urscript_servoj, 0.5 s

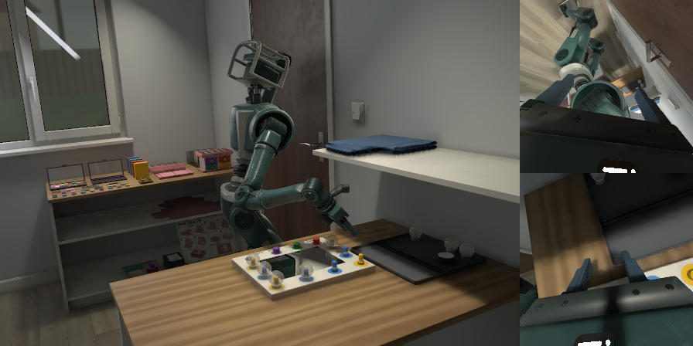R joints -33 27 65 103 -105 83 -53, 235 -584 78, 62 10 -78, 17 -99 0, 54. L joints 153 -6 76 125 20 105 126, 101 362 418, 14 -57 -81, 84 -37 40, 110. Torso joints 381. Base. Camera -270 -2020 618, 14 97 -21, 99 -15 -6
servoj([-0.5804, 0.4764, 1.1411, 1.7981, -1.8381, 1.4437, -0.9183]) # right
rq_move(130) # right
servoj([2.6684, -0.1049, 1.3269, 2.1878, 0.3435, 1.8250, 2.1924]) # left
rq_move(0) # left
set_torso([0.381])
set_base([0.000, 0.000, 0.0000])

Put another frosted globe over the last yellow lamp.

servoj([-0.2724, 0.5480, 0.7611, 1.8462, -2.2730, 1.3048, -0.3721]) # right
set_base([0.000, 0.000, -0.0001])
